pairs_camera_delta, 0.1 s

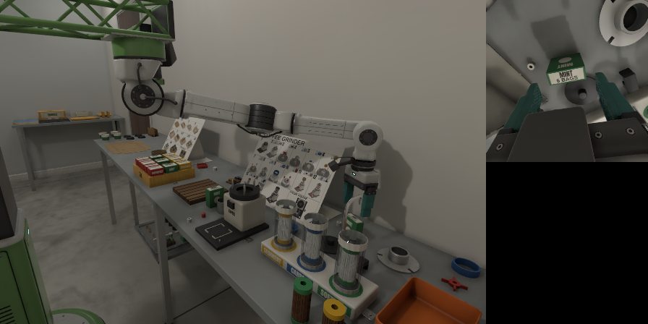R 352 137 802, -1 95 30, 21 29 -93, 80. Base. Camera 483, 1 -95 -30

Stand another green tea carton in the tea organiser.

position x=-1 y=+19 z=+7 rotation rx=+0.0 ry=-1.0 rz=-0.3 | base forward=+0 left=+0 turn_left=+0.0
